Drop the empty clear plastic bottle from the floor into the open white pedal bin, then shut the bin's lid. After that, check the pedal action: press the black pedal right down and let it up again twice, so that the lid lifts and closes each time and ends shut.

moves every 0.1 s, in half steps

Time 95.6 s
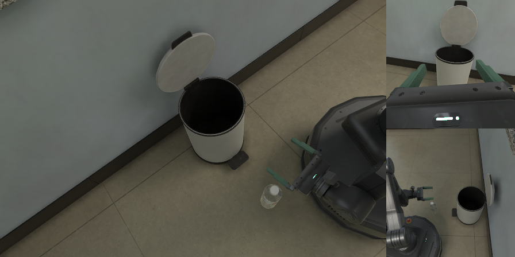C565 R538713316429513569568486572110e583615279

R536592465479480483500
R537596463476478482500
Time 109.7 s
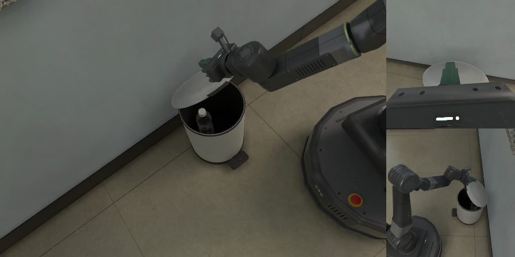C565 R482676383439561551564500576000e590586345

hold
hold
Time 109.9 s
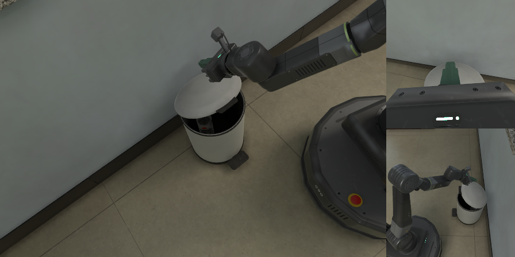C565 R482676383439561551564500576000e590586345

hold
hold
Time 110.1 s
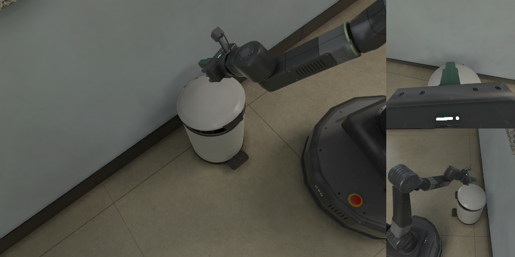C565 R482676383439561551564500576000e590586345

hold
R510508491
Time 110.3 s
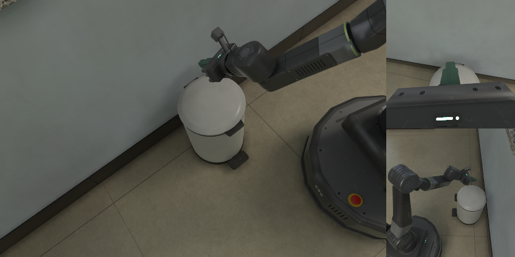C565 R482676383439561551564500576000e590586345

R519520478
R532536460500502500500
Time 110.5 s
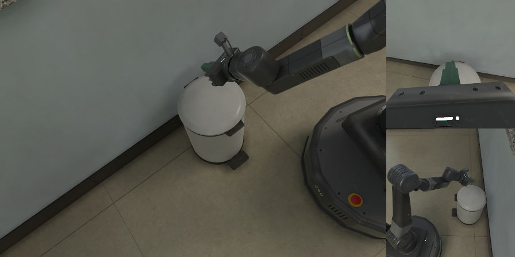C565 R485679380440561551565500576000e590586345

R546552441
R554562433498504501500
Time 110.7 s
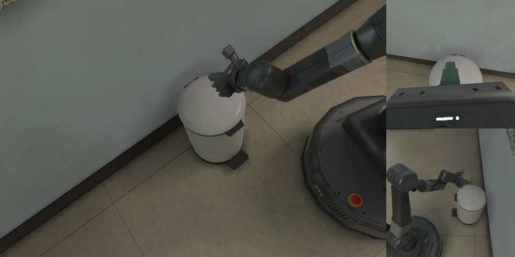C565 R490685373440561552565500576000e590586343

R555566431
R555566431
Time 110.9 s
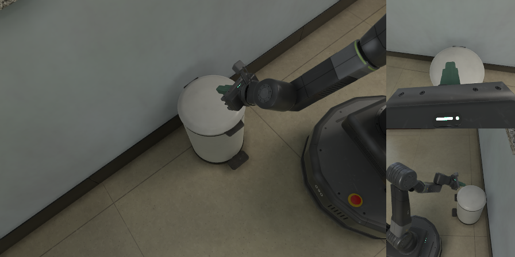C565 R496692366441561552566501575000e589587340

R553568431499500498500
R550572434
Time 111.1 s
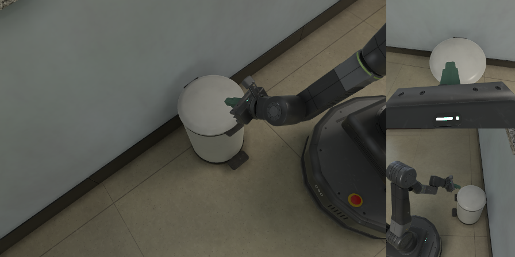C565 R501700358441561552566500575000e587588337

R549576438
R545584446500498500500
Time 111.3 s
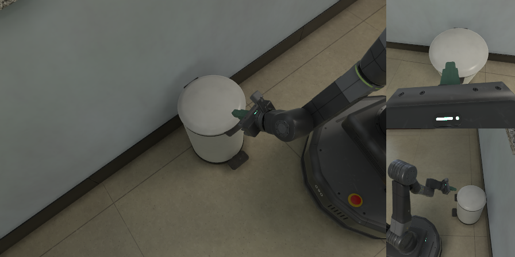C565 R506708351441561552566500575000e583591333

R538592452500496500500
R529598461
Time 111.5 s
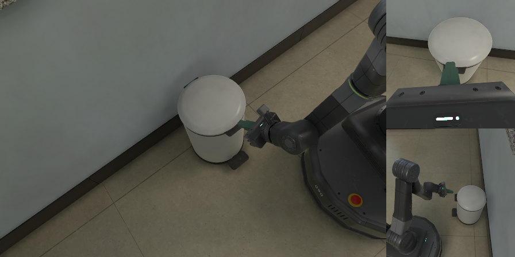C565 R510718347440561552565500576000e576596330

R523602471498496501500
R516606481498494501500
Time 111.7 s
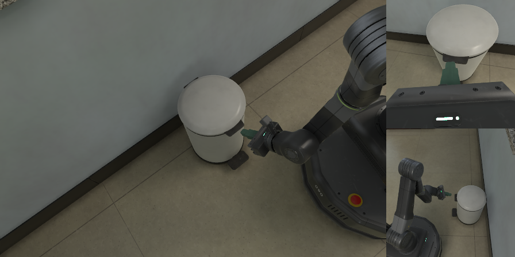C565 R512730344439561550564500577000e568603327

R508608492500494500500
R500608500500496500500
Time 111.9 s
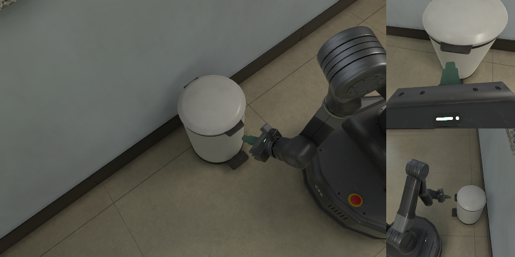C565 R512741343438561549562500578000e558613326

R495608505500494500500
R494610510500492500500
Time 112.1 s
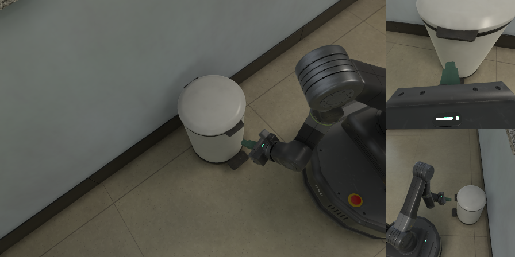C565 R512753344437561548561500579000e550624326

R493610512501492502500
R491608511501492502500
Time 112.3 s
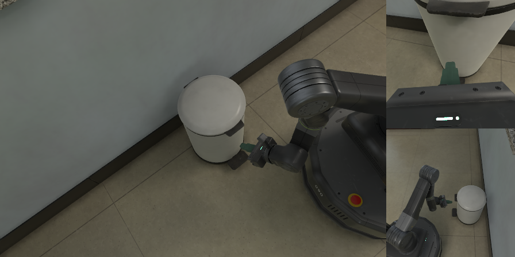C565 R511765345435560547558500581000e543637329

R491608511501492502500
R492608508501492502500
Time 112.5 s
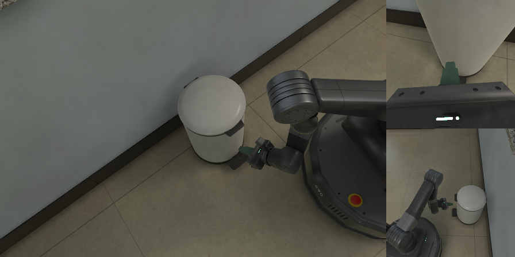C565 R510777346434560545556500583000e538649331

R494608508501492502500
R493608506501490502500
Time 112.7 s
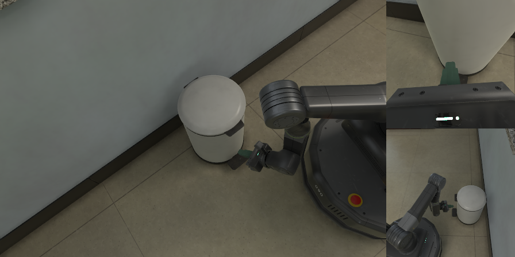C565 R509789347432559543554500584000e534662333

R493606506501490502500
R495604505501488502500
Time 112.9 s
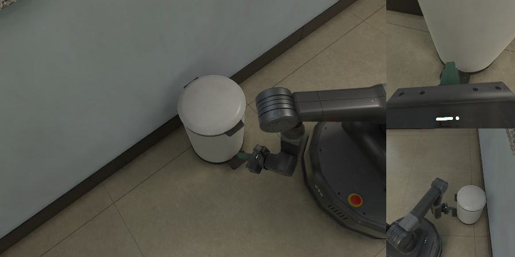C565 R508800347430558541550500586000e533674336

R497596503501490502500
R499574502501492502500
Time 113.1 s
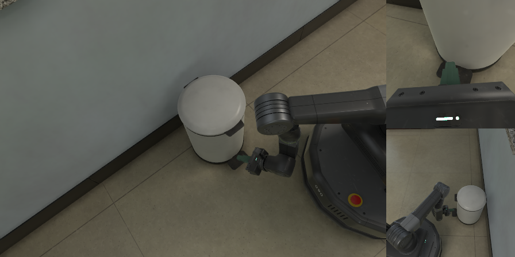C565 R508810348428558539547500588000e532686339

R500546500501494502500
R500522500
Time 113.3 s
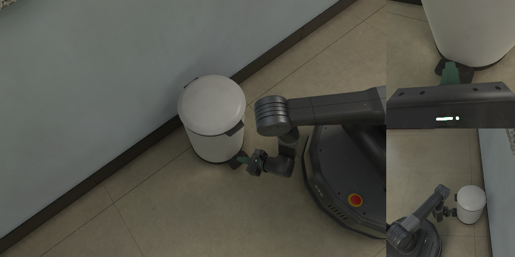C565 R508814348427557538546500589000e533692340

hold
hold
hold
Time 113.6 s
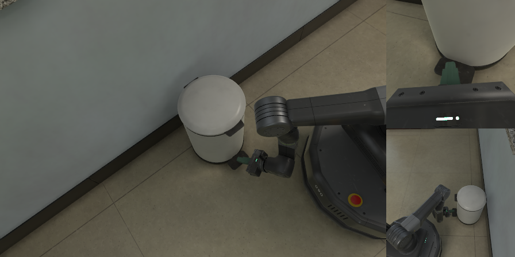C565 R508815348427557537546500589000e533693341

hold
R500506500
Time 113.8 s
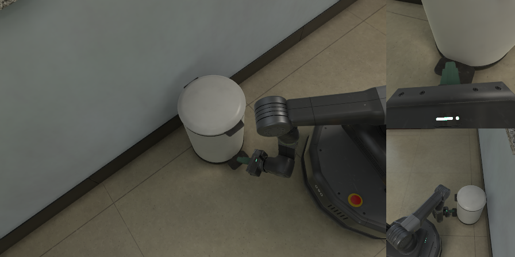C565 R508815348427557537546500589000e533693341

R500514500
R500522500
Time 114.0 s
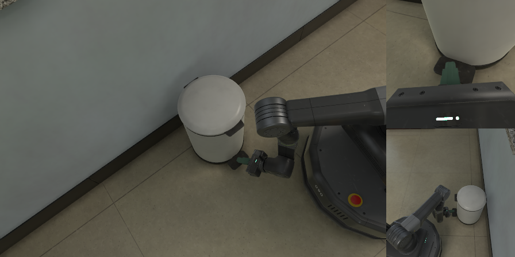C565 R508817348427557537546500589000e533694341

R500528500
R500530500
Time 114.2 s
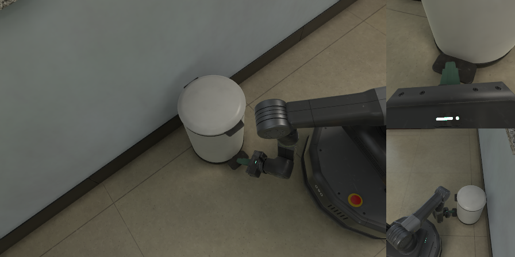C565 R508820348427557537546500589000e533697341

R500530500
R504538499
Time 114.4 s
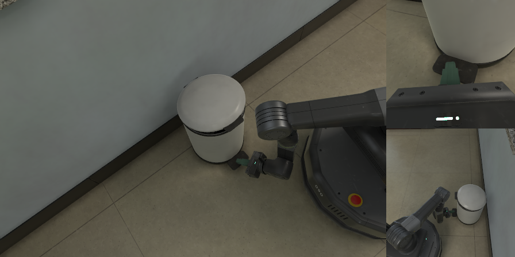C565 R507821348426556538546500589000e534699340

R506546500
R504542501
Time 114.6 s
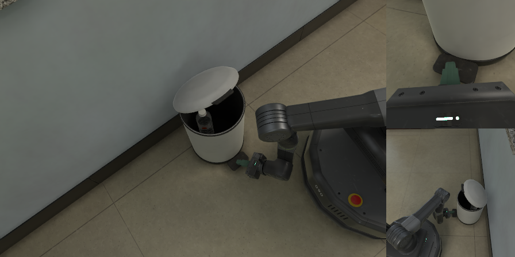C565 R507825348426555538546500589000e534703340

R507534502
R502522501
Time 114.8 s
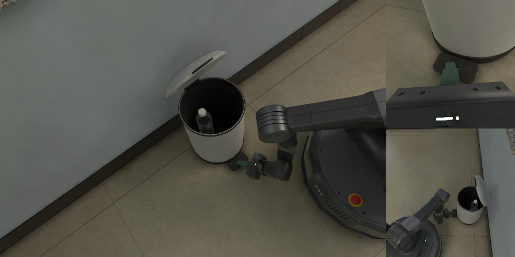C565 R508827348426556538546500589000e535705340

hold
hold
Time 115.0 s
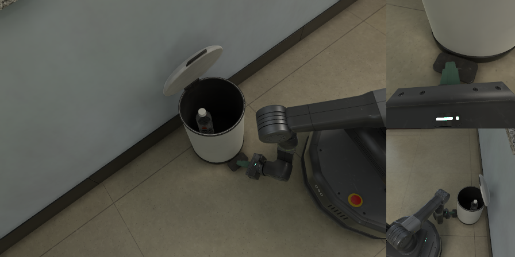C565 R508828348426556538546500589000e535706340

hold
R502498501
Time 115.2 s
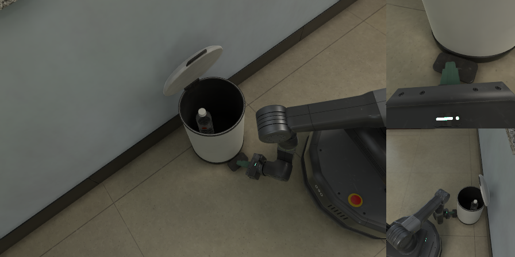C565 R508828348426556538545500589000e535706340

R502488501
R501474502
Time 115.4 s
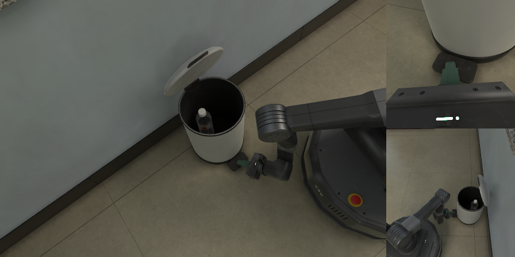C565 R508826348427557537546500589000e535705340

R500466500
R500462500
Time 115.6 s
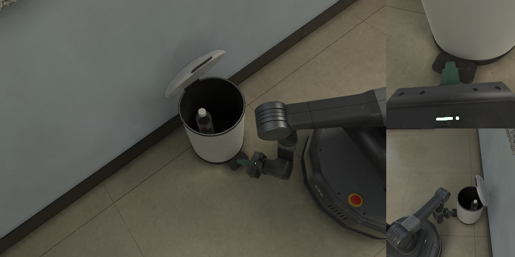C565 R508822348427557537546500589000e534701341

R500464500
R500468500
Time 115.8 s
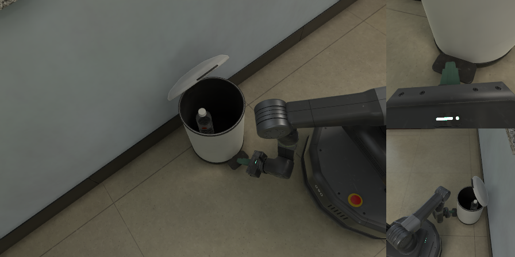C565 R508819348427557537545500589000e533697341

R500476500
R500486500
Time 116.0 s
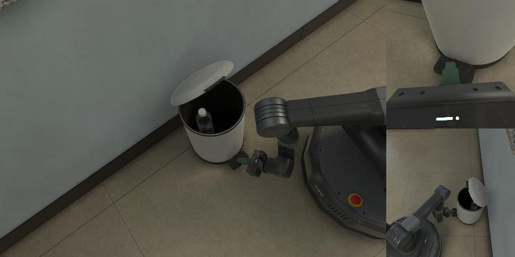C565 R508816348427557537545500589000e533695341

hold
hold
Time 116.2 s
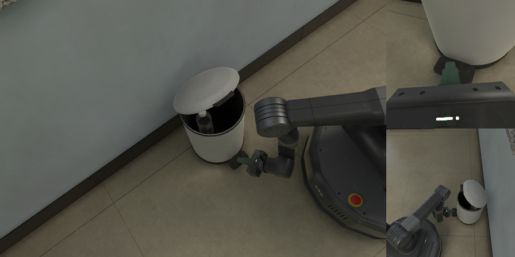C565 R508816348427557537546500589000e533694341

hold
hold
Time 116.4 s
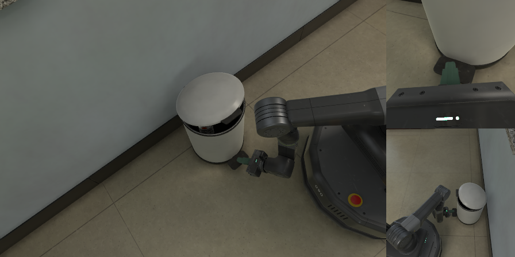C565 R508816348427557537546500589000e533694341

hold
R498500501
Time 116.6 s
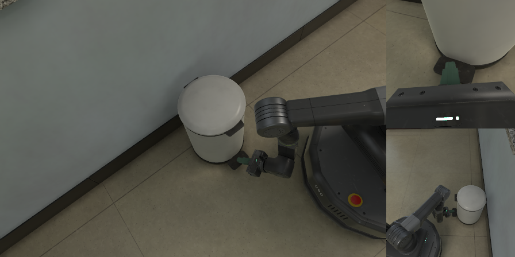C565 R508816348427557537546500589000e533694341

hold
R500500500
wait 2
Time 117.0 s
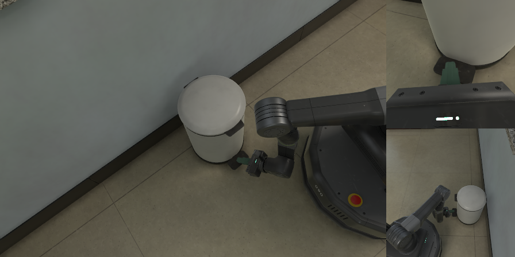C565 R508817348427557537546500589000e533695341

hold
R500500500
R500506500
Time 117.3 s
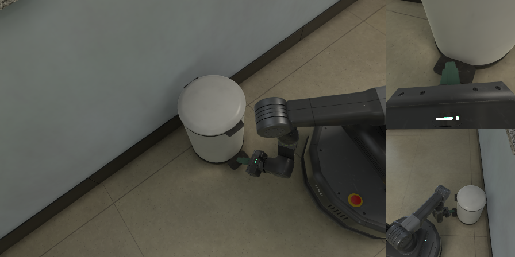C565 R508817348427557537546500589000e533695341

R500512500
R500518500
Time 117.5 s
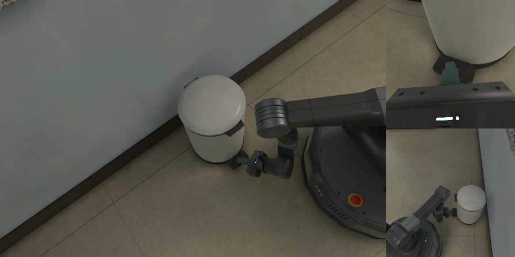C565 R508818348427557537546500589000e533696341

R500524500
R500526500
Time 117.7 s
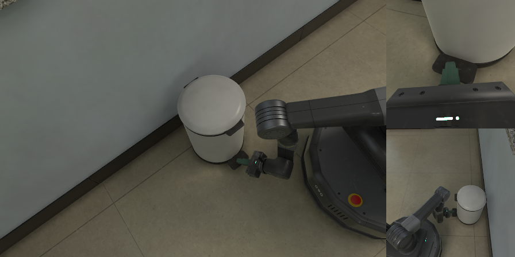C565 R507820348427557537546500589000e534698341

R502532499
R504540501
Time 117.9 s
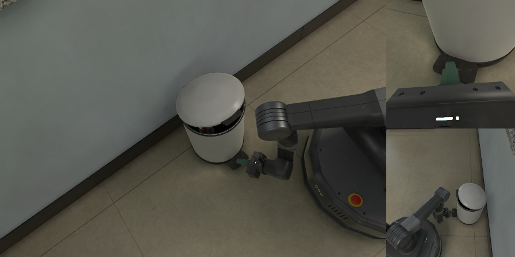C565 R507822348426556538546500589000e534700340

R504542501
R504538501
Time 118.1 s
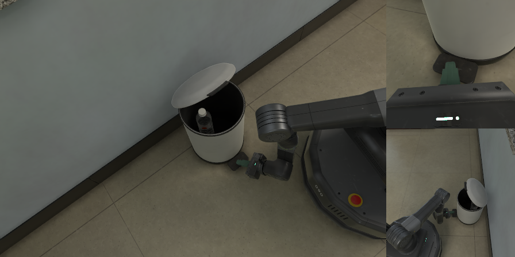C565 R507825348426556538546500589000e534704340

R504530501
R502520501
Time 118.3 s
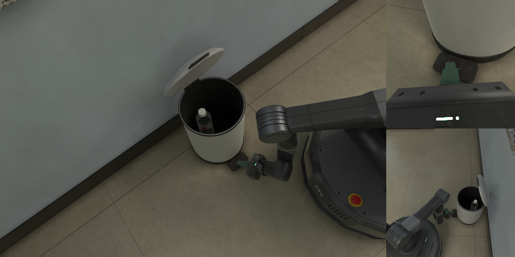C565 R508827348426556538546500589000e535706340

hold
hold
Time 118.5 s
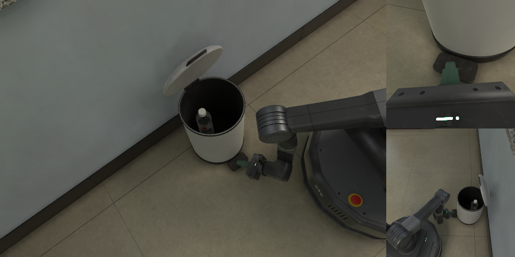C565 R508828348426556538545500589000e535706340

hold
R502510501
R502514501
R502516501
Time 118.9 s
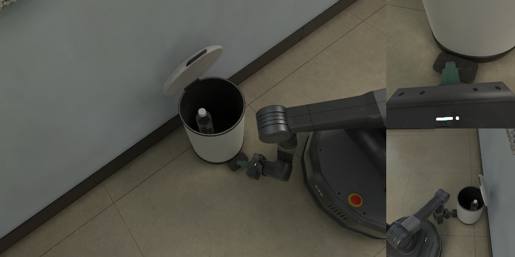C565 R508828348426556538545500589000e535706340

R502518501
hold
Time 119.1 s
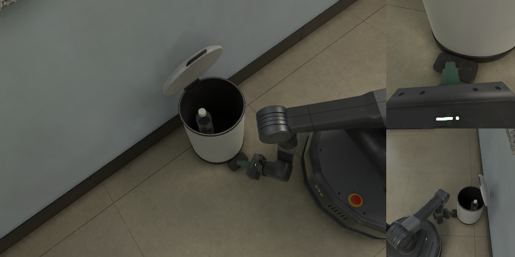C565 R507828347426555538545500589000e535707340

R503518503
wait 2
R503508503
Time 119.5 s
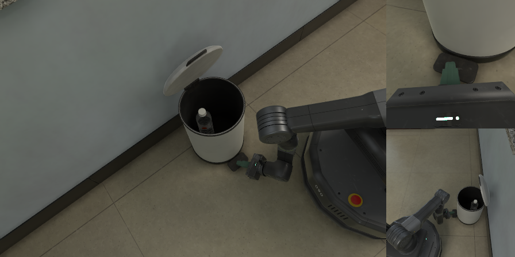C565 R507828348425555538545500589000e535707340

R503496503
R501482502
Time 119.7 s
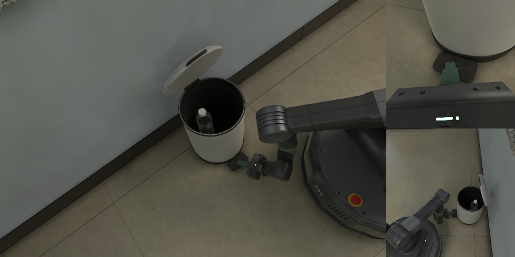C565 R508828348426556538545500589000e535706340

R500466500
R500460500
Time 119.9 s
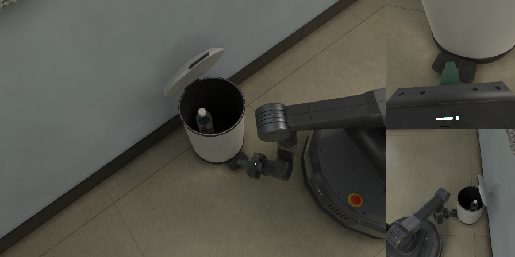C565 R508824348427557537546500589000e534702340

R500458500499500498540
R500448494500500500540
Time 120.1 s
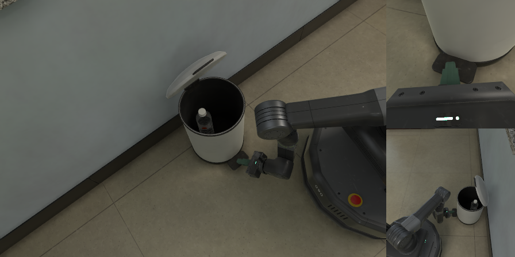C565 R508820348427557537545500589000e533698341

R501436483500500500540
R501422473500500500540
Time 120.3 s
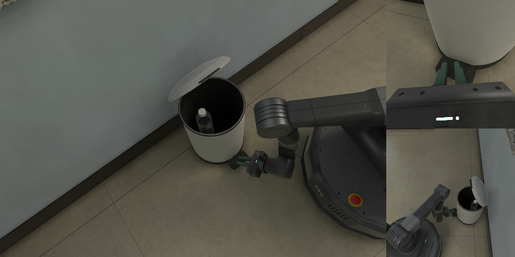C565 R508813346427557537545500589025e533691339

R502414464500500500540
R504414462500500500540
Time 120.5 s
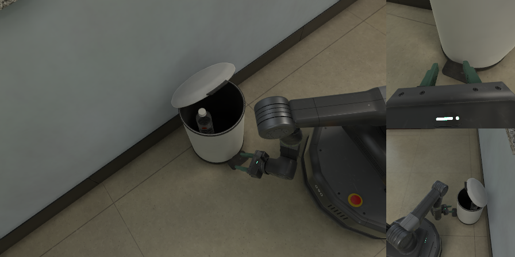C565 R508807344427558537545500589054e533682334

R502422464500500500540
R501444473501500502526
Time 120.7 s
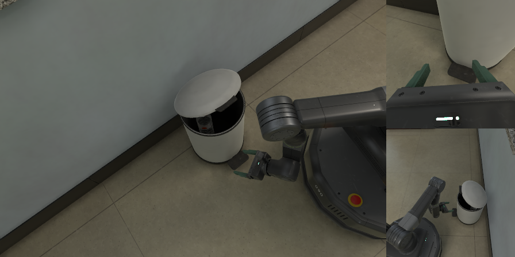C565 R509796338427558537545500589104e533673329

R501466483
R500484492500500500500
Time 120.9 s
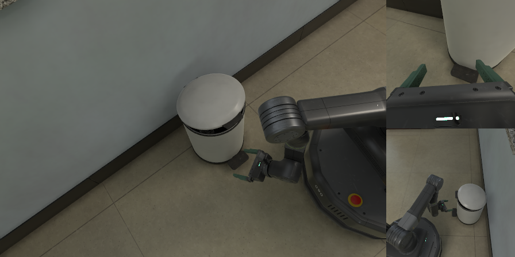C565 R509792336427557537545500589110e534669326

hold
hold
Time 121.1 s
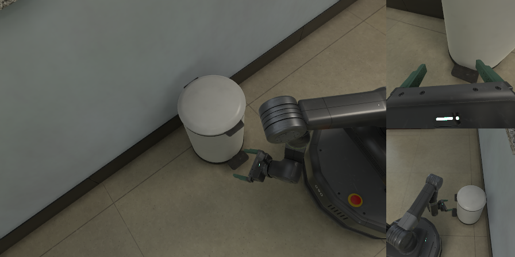C565 R509791336427557537545500589110e534668326

hold
hold
